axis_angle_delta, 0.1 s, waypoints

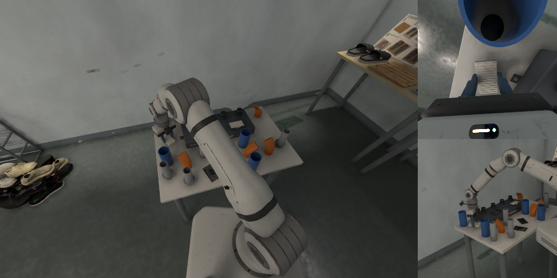R 551 424 34, -1 0 -100, 71 -70 -1, 43. Base. Camera -1 155 753, 62 4 -79, 6 -100 0

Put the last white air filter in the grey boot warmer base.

position: 0.0 0.0 3.3; rotation: 0.53 -0.05 -0.85 0.3; gripper: 3.3
base: 0.1 0.0 0.0
